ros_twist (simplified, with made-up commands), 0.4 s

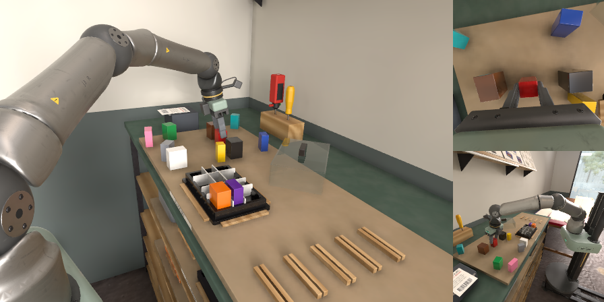R 707 290 66, 19 -9 -98, -40 -91 0, 35. Base. Camera 37 -386 401, 66 64 -39, 70 -71 1

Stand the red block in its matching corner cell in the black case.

twist: {linear: {x: -0.006, y: -0.006, z: 0.052}, angular: {x: 0.00, y: 0.00, z: 0.00}}
gripper: {position: 0.025}
cmd_vel: {linear: {x: 0.000, y: 0.000}, angular: {z: 0.000}}
